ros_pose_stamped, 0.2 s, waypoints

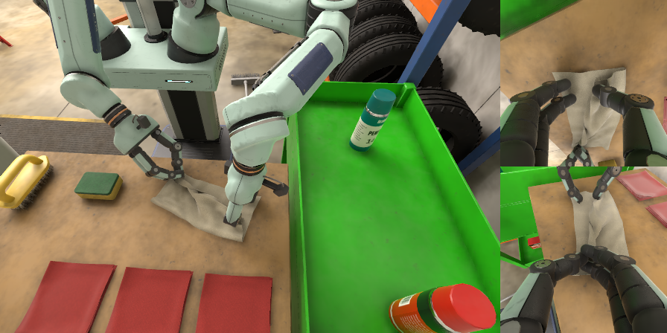R 515 199 830, 30 64 -70, 91 -42 1, 0, tips 0 -3 173, 15 4 177, -15 3 176. L 602 380 824, -2 -13 -99, 96 -30 2, 32, tips 0 26 176, 15 -31 177, -15 -24 178. Camera 872 433 1345, -60 -6 -80, -8 100 -2
right_pose: {position: {x: 0.5149, y: 0.1987, z: 0.8295}, orientation: {x: -0.777, y: -0.498, z: -0.326, w: 0.205}}
right_gripper: {position: 0.0000}
right_thumb: {thumb_x: 0.0000, thumb_y: -0.0033, thumb_z: 0.1734}
right_index: {index_x: 0.0152, index_y: 0.0038, index_z: 0.1768}
right_middle: {middle_x: -0.0152, middle_y: 0.0032, middle_z: 0.1762}
left_pose: {position: {x: 0.6016, y: 0.3798, z: 0.8238}, orientation: {x: 0.803, y: 0.592, z: -0.049, w: 0.046}}
left_gripper: {position: 0.0316}
left_thumb: {thumb_x: 0.0000, thumb_y: 0.0265, thumb_z: 0.1761}
left_index: {index_x: 0.0152, index_y: -0.0308, index_z: 0.1767}
left_middle: {middle_x: -0.0152, middle_y: -0.0243, middle_z: 0.1776}

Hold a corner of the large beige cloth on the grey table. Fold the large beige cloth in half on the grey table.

right_pose: {position: {x: 0.5139, y: 0.1982, z: 0.8244}, orientation: {x: -0.778, y: -0.498, z: -0.323, w: 0.204}}
right_thumb: {thumb_x: 0.0000, thumb_y: 0.0170, thumb_z: 0.1607}
right_index: {index_x: 0.0152, index_y: -0.0150, index_z: 0.1672}
right_middle: {middle_x: -0.0152, middle_y: -0.0150, middle_z: 0.1673}
left_pose: {position: {x: 0.6021, y: 0.3790, z: 0.8205}, orientation: {x: 0.803, y: 0.592, z: -0.050, w: 0.050}}
left_gripper: {position: 0.0319}
left_thumb: {thumb_x: 0.0000, thumb_y: 0.0269, thumb_z: 0.1762}
left_index: {index_x: 0.0152, index_y: -0.0304, index_z: 0.1774}
left_middle: {middle_x: -0.0152, middle_y: -0.0245, middle_z: 0.1776}
